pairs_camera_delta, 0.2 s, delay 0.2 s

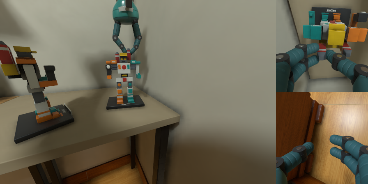R 172 742 -161, -17 92 -35, -57 20 80, 25, tips 0 -22 145, 12 21 147, -12 21 147. L -38 -162 355, 4 95 32, -98 10 -17, 8, tips 0 13 145, 12 -13 146, -12 -12 147. Base. Head 16 17. Camera 937, 0 -96 -29

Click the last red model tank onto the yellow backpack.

R: position x=+0 y=+0 z=+0 grip=+1 thumb thumb_x=+0 thumb_y=+1 thumb_z=+0 index index_x=+0 index_y=+0 index_z=+0 middle middle_x=+0 middle_y=+0 middle_z=+0 | L: position x=+0 y=+5 z=+2 rotation rx=+0.0 ry=-0.1 rz=+0.5 grip=-8 thumb thumb_x=+0 thumb_y=-6 thumb_z=-2 index index_x=+0 index_y=+5 index_z=-2 middle middle_x=+0 middle_y=+5 middle_z=-2 | base forward=+0 left=+0 turn_left=+0.0 | head pan=-0.1 tilt=+0.1
